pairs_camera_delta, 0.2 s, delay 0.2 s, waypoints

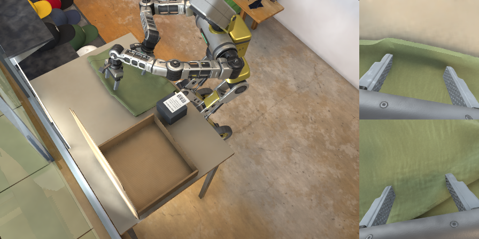R -221 -285 1688, -40 65 65, -59 -72 36, 79. L -361 -200 1636, -29 59 75, -57 -74 36, 80. Base. Camera 1403, 5 -47 -88

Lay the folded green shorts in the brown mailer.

R: position x=-1 y=+10 z=+17 grip=-1 | L: position x=-1 y=+9 z=+17 | base forward=+1 left=+0 turn_left=+0.0
